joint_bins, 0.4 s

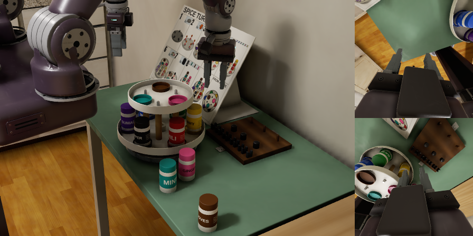R joints -4 36 22 83 1 39 -37, 505 -153 183, 0 1 -100, 65 -76 -1, 31. L joints 1 23 21 110 0 26 -43, 411 197 200, 1 0 -100, -67 -74 0, 60. Torso joints 792. Base. Camera -275 -1000 704, 53 69 -48, 79 -61 0

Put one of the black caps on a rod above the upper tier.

133 162 119 94 126 138 135 84 128 128 128 128 128 128 128 162 128 128 128 128
